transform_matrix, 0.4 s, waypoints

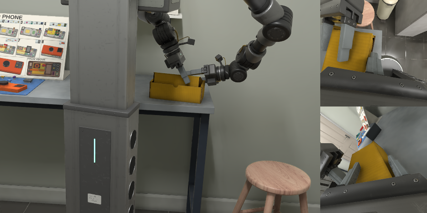R 425 -179 83, -5 97 -23, 81 -9 -57, 76. L 324 -186 95, 3 -50 -86, -100 -6 0, 0. Base. Camera -1236 -452 495, 92 22 -31, 25 -97 5
right matrix: 0.578 0.814 -0.053 0.425 0.221 -0.093 0.971 -0.179 0.785 -0.573 -0.233 0.083; gripper: 0.076
left matrix: 0.051 -0.998 0.029 0.324 -0.863 -0.059 -0.502 -0.186 0.503 0.000 -0.864 0.095; gripper: 0.000
base: 0.000 0.000 0.000

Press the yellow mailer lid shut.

right matrix: 0.385 0.921 -0.060 0.422 0.240 -0.038 0.970 -0.181 0.891 -0.388 -0.236 0.073; gripper: 0.075
left matrix: 0.267 -0.961 0.068 0.291 -0.769 -0.256 -0.585 -0.102 0.580 0.104 -0.808 0.120; gripper: 0.025
